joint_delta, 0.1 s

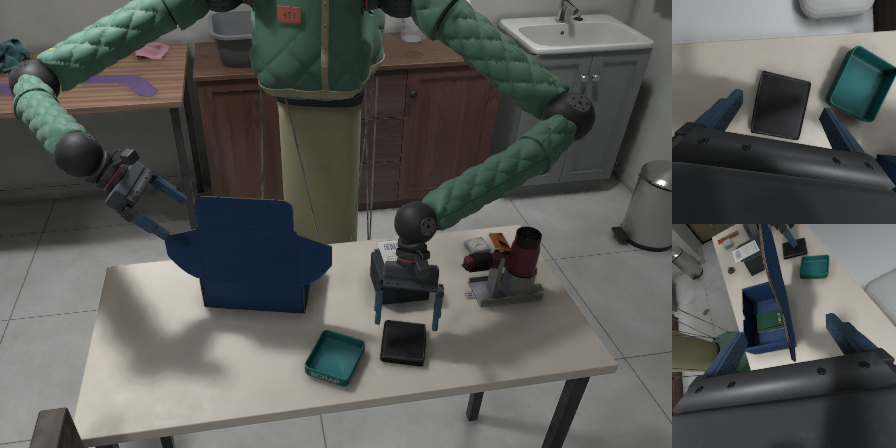R joints 49 56 -54 106 -71 64 -56, 732 -212 262, -1 77 -64, 100 0 -2, 110. L joints 52 52 -73 104 -138 64 54, 804 281 72, 47 -3 -88, -6 -100 0, 108. Torso joints 810. Base. Camera 1678 204 964, -80 -7 -60, -9 100 0

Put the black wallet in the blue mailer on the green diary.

L494485497471495484489500 B500500500
